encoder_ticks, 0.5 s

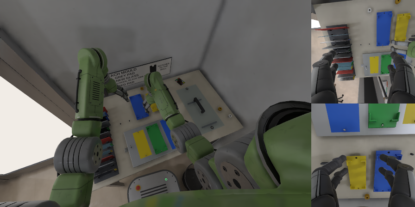R joints -9 4 40 55 138 123 50, 533 -124 65, -1 0 -100, -12 99 0, 80, tips 18 -48 147, 18 48 147, -18 48 147, -18 -48 147. L joints -13 -6 89 28 122 145 -135, 521 95 248, 0 0 -100, 0 -100 0, 126, tips 18 74 147, 18 -74 147, -18 -74 147, -18 74 147. Torso joints 814. Base. Head -15 58. Camera 101 -18 820, 51 -14 -85, -26 -97 0
1943,2088,2501,2676,3615,3442,2620,80,18,-48,147,18,48,147,-18,48,147,-18,-48,147,1898,1978,3063,2371,3436,3700,514,126,18,74,147,18,-74,147,-18,-74,147,-18,74,147,814,0,0,2048,1879,2706

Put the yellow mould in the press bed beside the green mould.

1975,2350,2315,2494,3702,3277,2677,81,18,-48,147,18,48,147,-18,49,147,-18,-49,147,1898,1974,3068,2372,3435,3702,513,126,18,74,147,18,-74,147,-18,-74,147,-18,74,147,814,0,0,2048,1879,2706
